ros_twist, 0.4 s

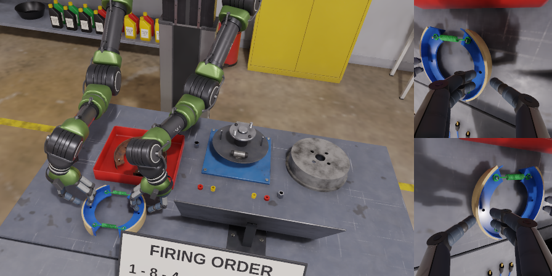R 721 -161 914, -3 34 -94, -9 93 35, 24, tips 0 -21 146, 12 20 147, -12 20 147. L 706 30 914, 3 -34 -94, -6 94 -34, 24, tips 0 21 145, 12 -20 147, -12 -20 146. Base. Camera 1348 260 1821, -74 -7 -67, -16 98 7

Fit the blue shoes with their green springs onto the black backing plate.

right_twist: {linear: {x: 0.000, y: -0.001, z: -0.046}, angular: {x: 0.00, y: 0.00, z: 0.00}}
right_gripper: {position: 0.025}
right_thumb: {thumb_x: 0.000, thumb_y: 0.000, thumb_z: 0.000}
right_index: {index_x: 0.000, index_y: 0.000, index_z: 0.000}
right_middle: {middle_x: 0.000, middle_y: 0.000, middle_z: 0.000}
left_twist: {linear: {x: -0.001, y: 0.001, z: -0.046}, angular: {x: 0.00, y: 0.00, z: -0.01}}
left_gripper: {position: 0.024}
left_thumb: {thumb_x: 0.000, thumb_y: 0.000, thumb_z: 0.000}
left_index: {index_x: 0.000, index_y: 0.000, index_z: 0.000}
left_middle: {middle_x: 0.000, middle_y: 0.000, middle_z: 0.000}
cmd_vel: {linear: {x: 0.000, y: 0.000}, angular: {z: 0.000}}
